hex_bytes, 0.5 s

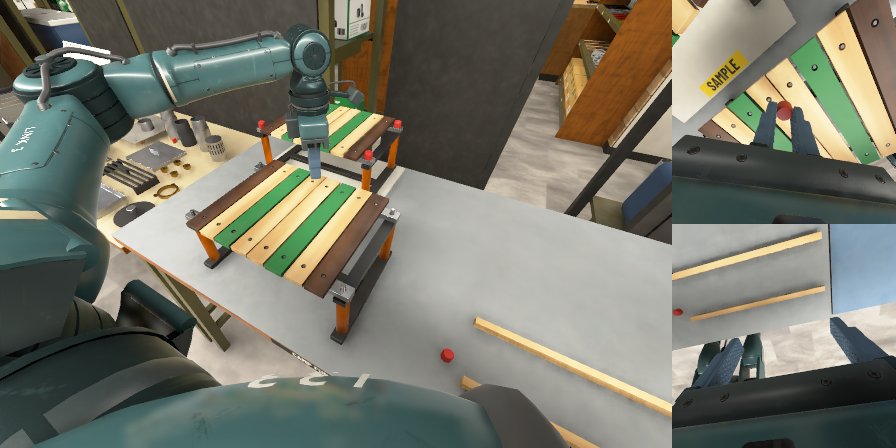R 477 255 -8, 0 100 0, 87 0 -49, 110. L -44 311 474, 0 100 0, 17 0 -99, 19. Base. Head 30 45. Camera 514, 0 70 71, 100 0 0

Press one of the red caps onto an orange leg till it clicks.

800800800800800800000A1297B82A8007FCAA4FFF800800800800800
